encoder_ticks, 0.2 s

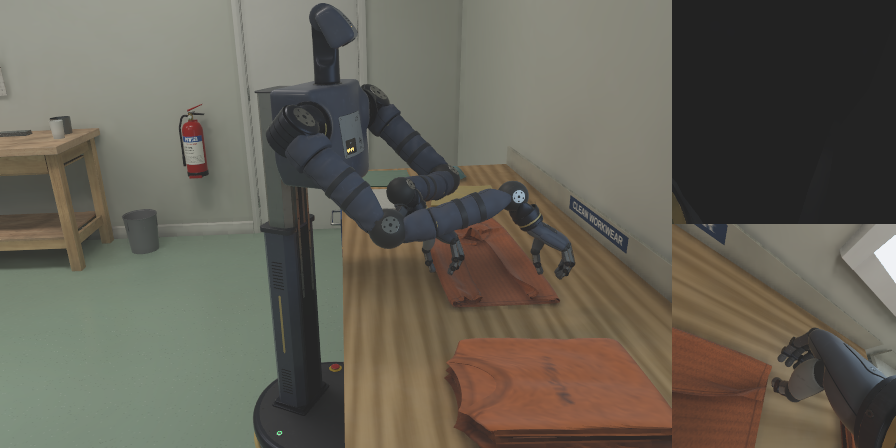R joints 47 3 -43 68 18 -70 24, 661 -9 888, -2 0 -100, 97 26 -2, 26, tips 15 26 124, 21 67 125, 4 68 125, -12 68 122, -28 70 109. L joints 50 -1 -85 101 12 -107 96, 416 -113 895, 3 -4 -100, -99 -16 -2, 30, tips 15 -24 124, 21 -69 125, 4 -69 125, -13 -70 122, -27 -72 109. Torso joints 747. Base. Camera 789 -1356 1490, -45 83 -34, 89 46 -4
2580,2087,1564,2827,2253,1256,2326,26,15,26,124,21,67,125,4,68,125,-12,68,122,-28,70,109,2616,2033,1080,3197,2180,831,3145,30,15,-24,124,21,-69,125,4,-69,125,-13,-70,122,-27,-72,109,747,0,0,2048

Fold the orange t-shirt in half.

2579,2087,1564,2827,2253,1256,2326,26,15,26,124,21,68,125,4,68,125,-12,68,122,-28,70,109,2682,2025,1032,3148,2238,845,3206,30,15,-24,124,21,-69,125,4,-69,125,-13,-70,122,-27,-72,109,748,0,0,2048
